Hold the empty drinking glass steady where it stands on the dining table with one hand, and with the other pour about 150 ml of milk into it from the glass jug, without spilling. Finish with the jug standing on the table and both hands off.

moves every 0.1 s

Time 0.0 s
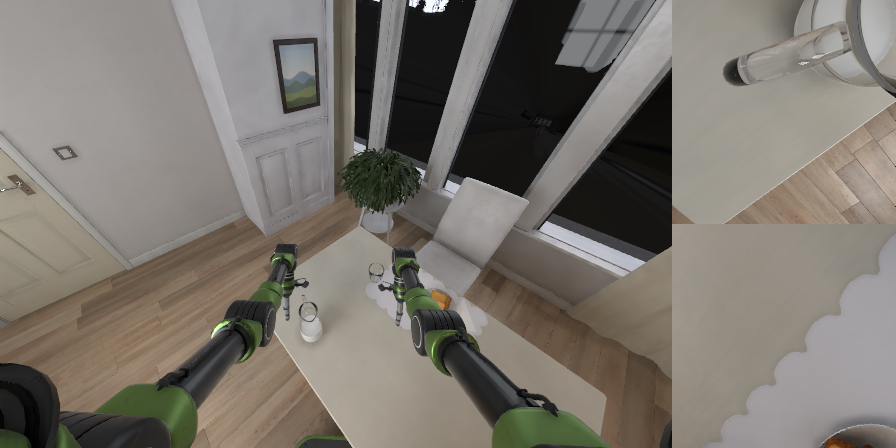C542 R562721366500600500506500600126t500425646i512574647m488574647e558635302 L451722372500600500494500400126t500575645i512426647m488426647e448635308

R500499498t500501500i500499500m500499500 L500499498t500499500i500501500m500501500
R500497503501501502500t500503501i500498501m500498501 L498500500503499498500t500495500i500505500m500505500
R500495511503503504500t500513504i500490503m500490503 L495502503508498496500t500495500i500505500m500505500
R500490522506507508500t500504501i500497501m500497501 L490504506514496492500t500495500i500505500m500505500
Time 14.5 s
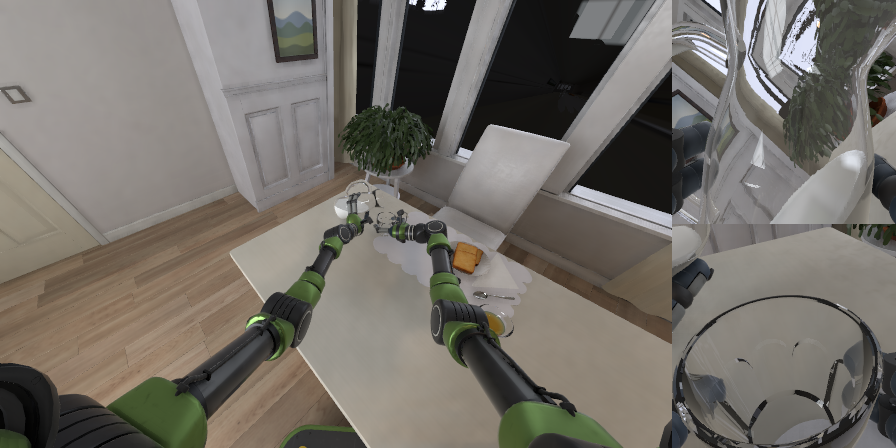C542 R554665430468544584594500535071t500455645i512544646m488543646e569631304 L527645441530478593556583501080t500551645i512455647m488453646e469630308

L500496499501500502500
hold
L499496498501500502500
hold
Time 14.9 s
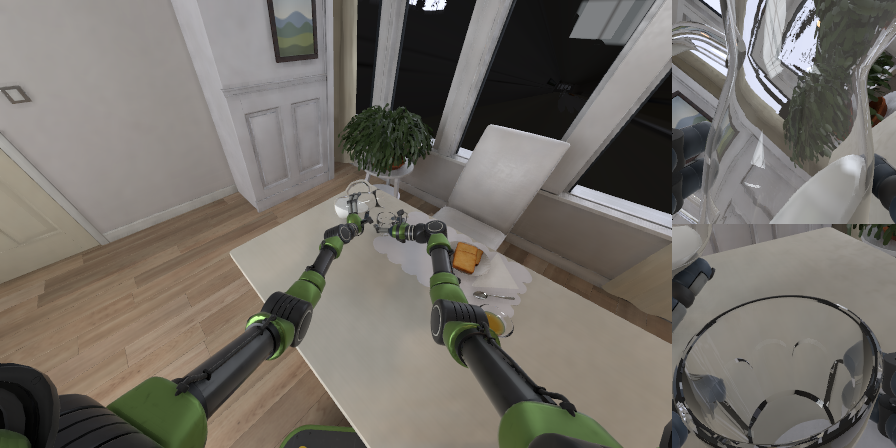C542 R554665430468544584594500535071t500455645i512544646m488543646e569631304 L527645441530478593555583501080t500551645i512455647m488453646e470630308

hold
L500500497503500506500
L500503496505500510500
L501504495507500515500
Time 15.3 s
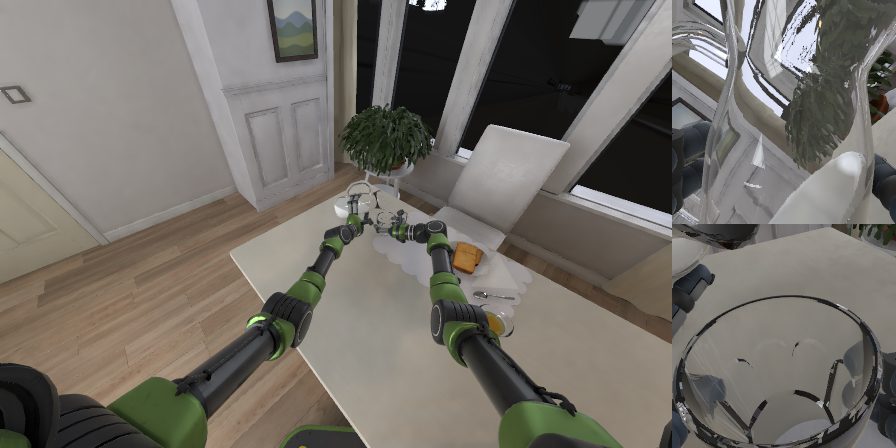C542 R554665430468544584594500535071t500455645i512544646m488543646e569631304 L528646440532478592550586504080t500551645i512455647m488453646e470630308

L501501496508500517500
L501495497508500517500
L501489498508500516500
L501487498507500514500
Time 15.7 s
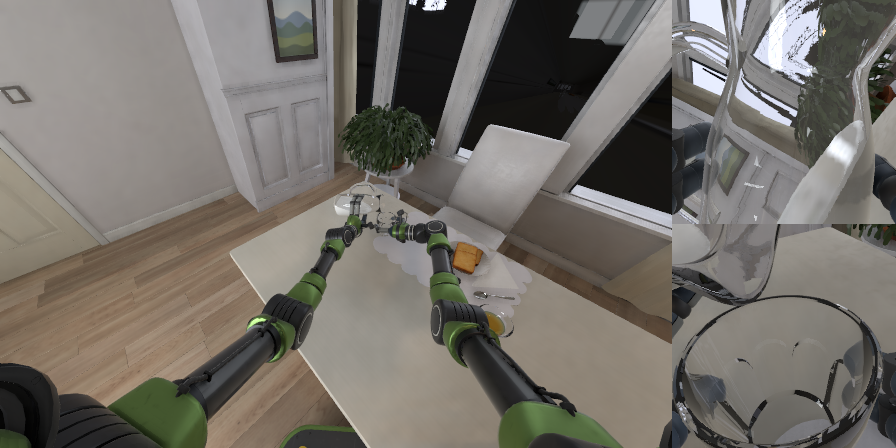C542 R554665430468544584594500535071t500455645i512544646m488543646e569631304 L528646440536476590534593511080t500551645i512455647m488453646e470630307

L501488498506500511500
L500491497
L500493498502500504500t500467496i500523497m500524498
hold
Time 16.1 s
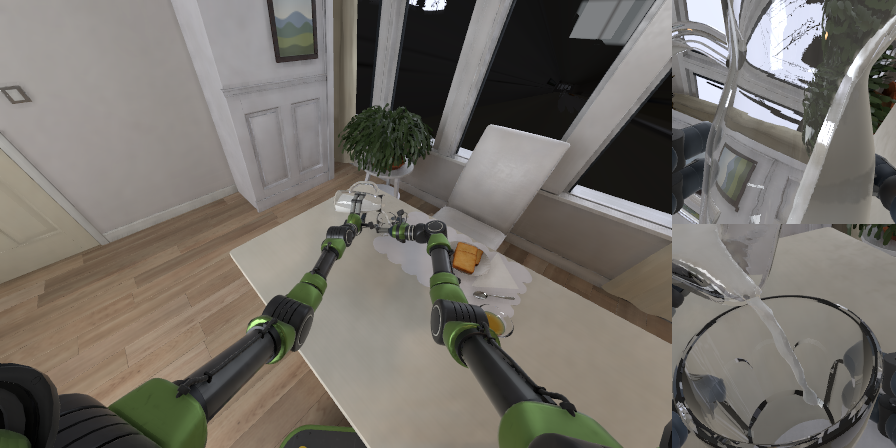C542 R554665430468544584594500535071t500455645i512544646m488543646e569631304 L529644440537476589528595514080t500552645i512455647m488453646e470631307

L500496498501500502500
L500496498
L500495498502500502500
hold
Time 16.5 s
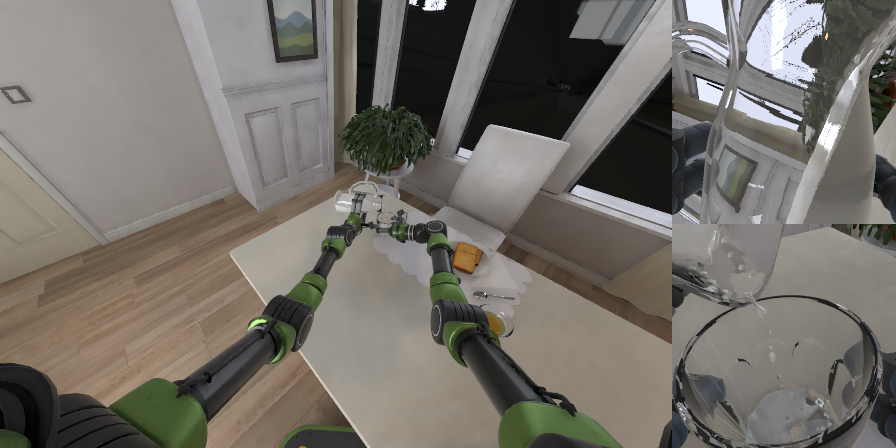C542 R554665430468544584594500535071t500455645i512544646m488543646e569631304 L529644440538476589527595515080t500552645i512455647m488453646e470631307

hold
L499496498501500502500
L499496498
L499496498501500502500
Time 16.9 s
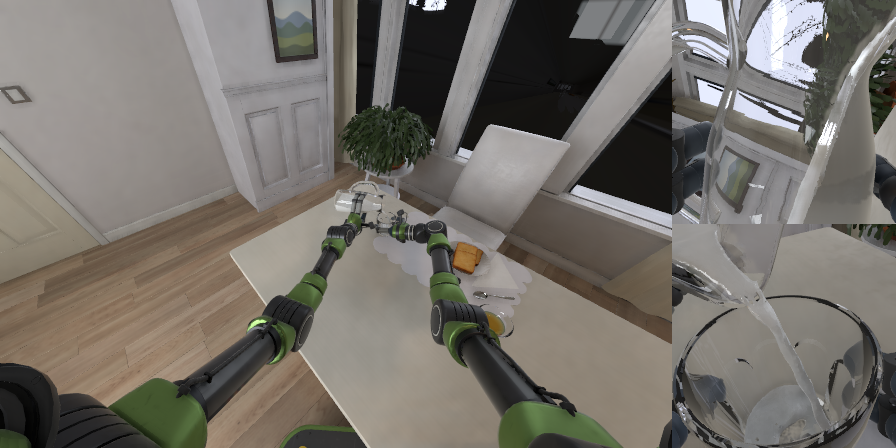C542 R554665430468544584594500535071t500455645i512544646m488543646e569631304 L529644439538475589526595515080t500552645i512455647m488453646e470631307

L500495499501500502500
hold
L500495499501500502500
hold
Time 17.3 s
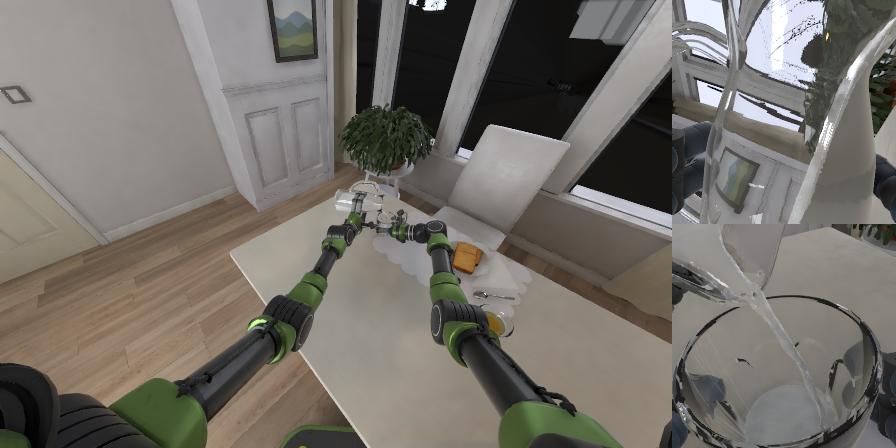C542 R554665430468544584594500535071t500455645i512544646m488543646e569631304 L529643440538476589525596515080t500552645i512455647m488453646e470631307

L499496498502500502500
L499496498
hold
L500495498501500502500
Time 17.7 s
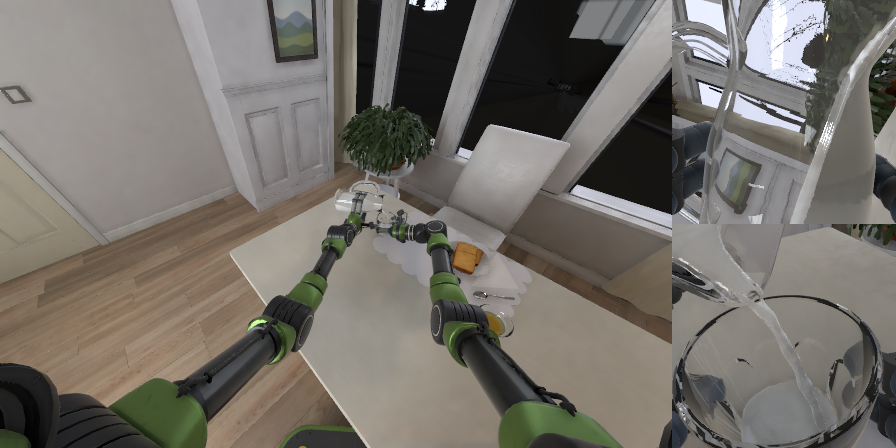C542 R554665430468544584594500535071t500455645i512544646m488543646e569631304 L529643439538475589524596516080t500552645i512455647m488453646e470631307

hold
L500495498501500502500
L499496498501500502500
hold
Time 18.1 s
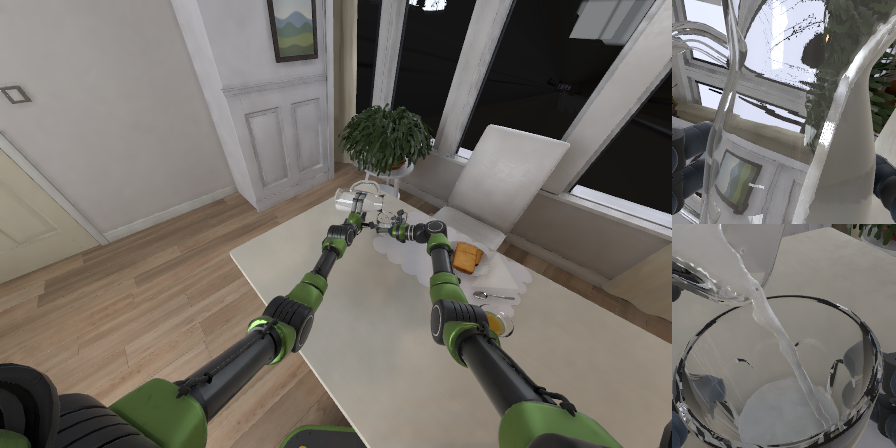C542 R554665430468544584594500535071t500455645i512544646m488543646e569631304 L529643439539475589523596516080t500552645i512455647m488453646e470631306

L499496499501500502500
hold
L500496499501500502500
L500496498
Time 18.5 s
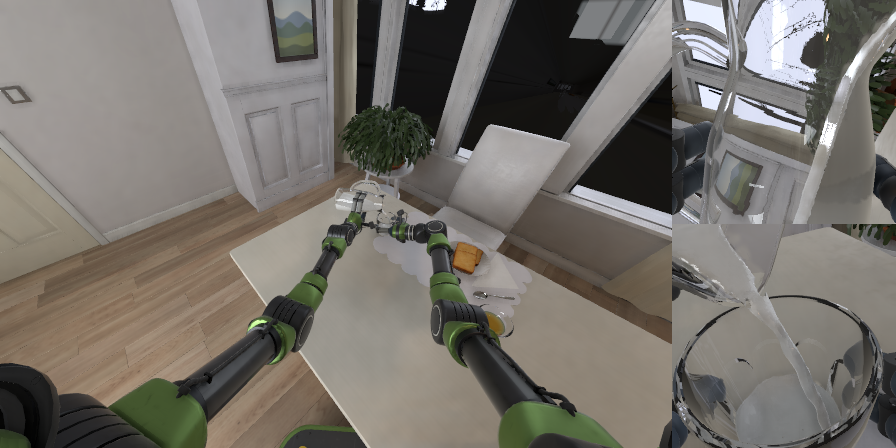C542 R554665430468544584594500535071t500455645i512544646m488543646e569631304 L529643439539476589522596517080t500552645i512455647m488453646e470631306

L500496498501500502500
L500495498
L499496498502500502500
hold
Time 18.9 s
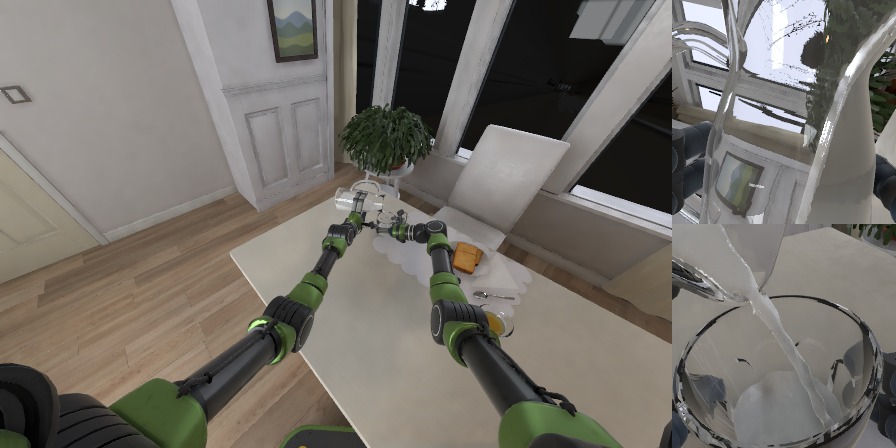C542 R554665430468544584594500535071t500455645i512544646m488543646e569631304 L529642439539475589521596517080t500552645i512455647m488453646e471631306

L499496498
L500496499501500502500
L500495499
hold
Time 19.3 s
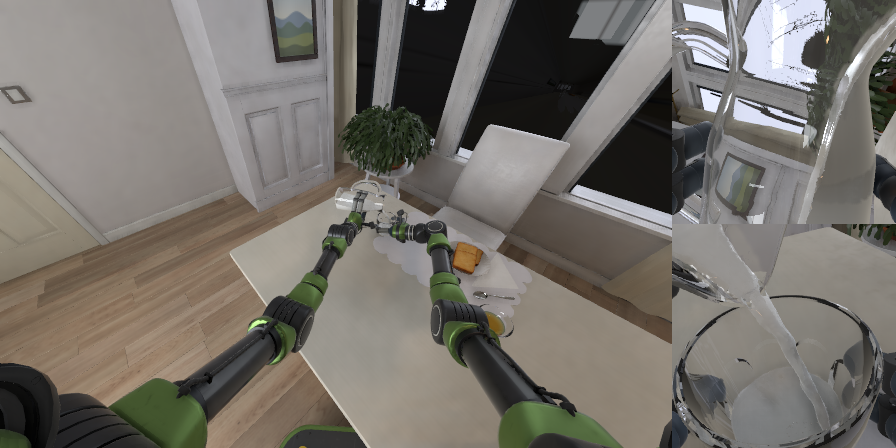C542 R554665430468544584594500535071t500455645i512544646m488543646e569631304 L529642439539475588521596518080t500552645i512455647m488453646e471631306

L499496498501500502500
L499496498
hold
L500496498501499502500
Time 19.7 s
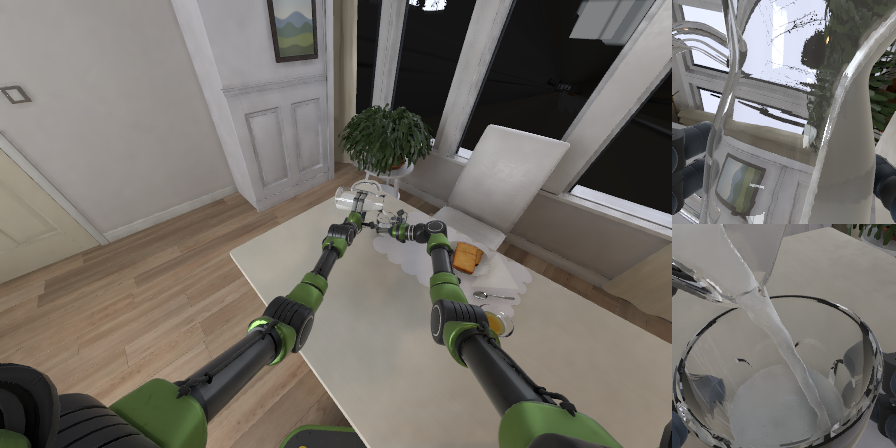C542 R554665430468544584594500535071t500455645i512544646m488543646e569631304 L529642439540475588520596518080t500552645i512455647m488453646e471631306

hold
hold
L499496499501500502500
L499496499
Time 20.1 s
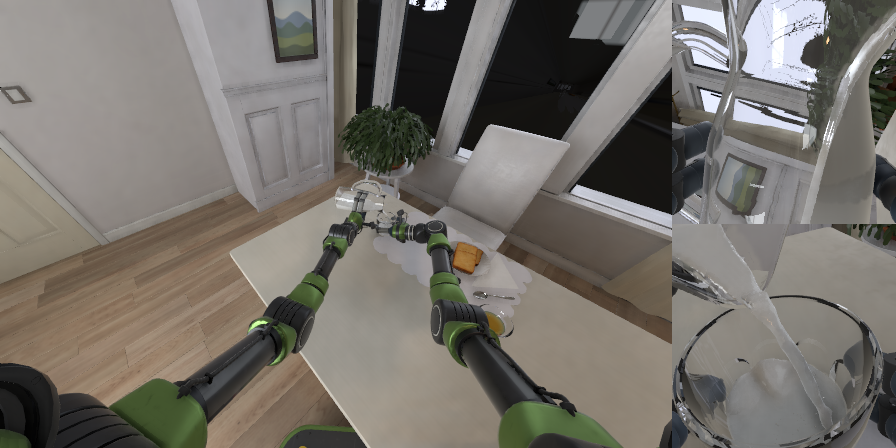C542 R554665430468544584594500535071t500455645i512544646m488543646e569631304 L530642439539476589518597518080t500552645i512455647m488453646e471632306

hold
hold
hold
hold
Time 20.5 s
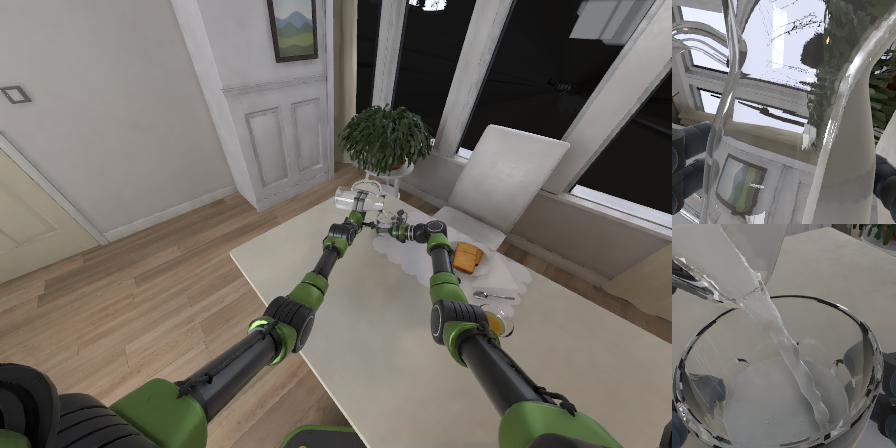C542 R554665430468544584594500535071t500455645i512544646m488543646e569631304 L530642439540476589518597518080t500552645i512455647m488453646e471631306

hold
hold
hold
hold
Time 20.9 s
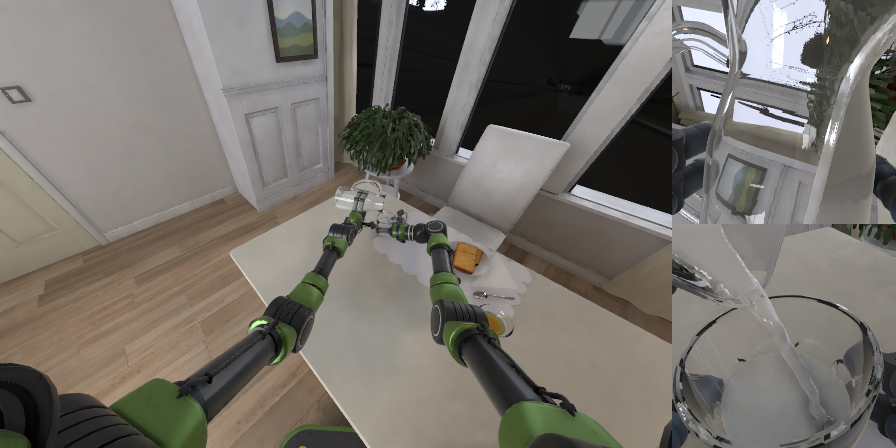C542 R554665430468544584594500535071t500455645i512544646m488543646e569631304 L530642439540476589518597518080t500552645i512455647m488453646e471631306

L499496498501500501500
hold
L500496498502500502500
hold
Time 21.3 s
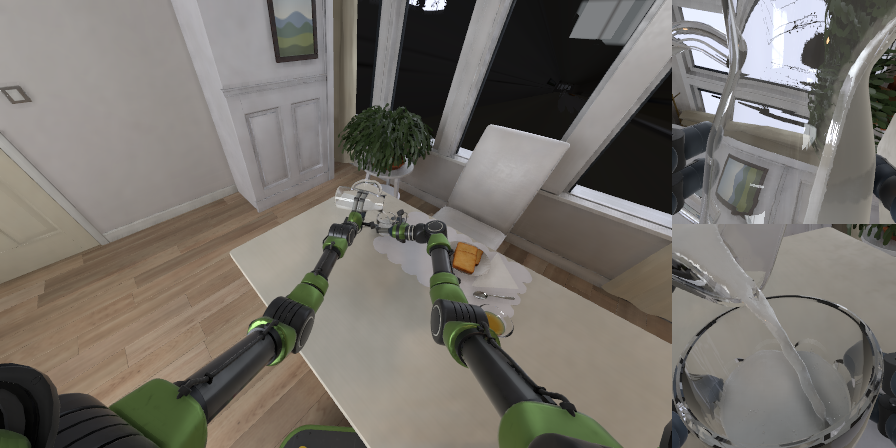C542 R554665430468544584594500535071t500455645i512544646m488543646e569631304 L530641439540475588518597519080t500552645i512455647m488453646e471632306

L500496498
hold
L499496498501500502500
L499496499
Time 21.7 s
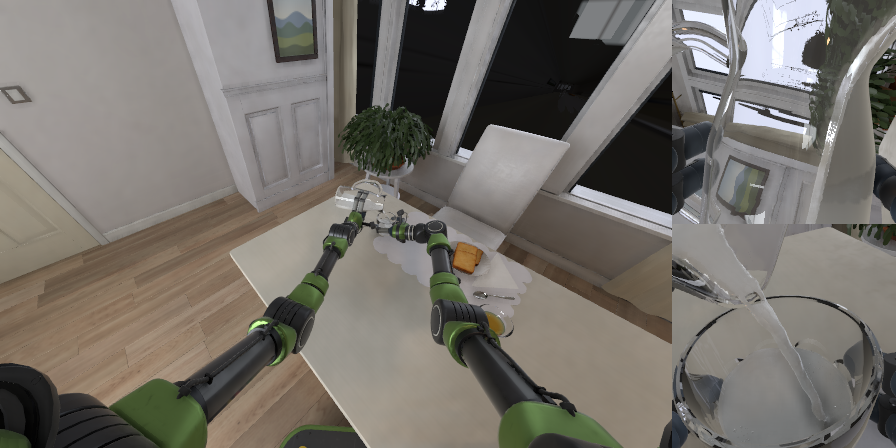C542 R554665430468544584594500535071t500455645i512544646m488543646e569631304 L530641439540475588517597520080t500552645i512455647m488453646e471632306

hold
hold
hold
hold
